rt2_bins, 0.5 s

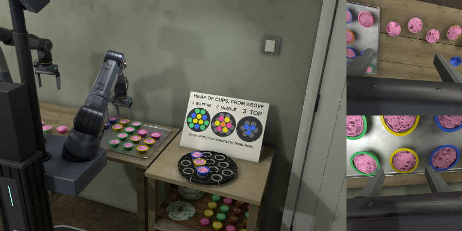R 620 -85 823, 16 -2 -99, 7 100 -1, 73. L 411 252 1031, 0 0 -100, 0 100 0, 110. Base. Camera -1057 -903 1644, 87 27 -41, 30 -95 2

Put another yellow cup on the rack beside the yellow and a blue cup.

0 128 128 127 128 128 128 86 128 128 128 128 128 128 0 128 128 128
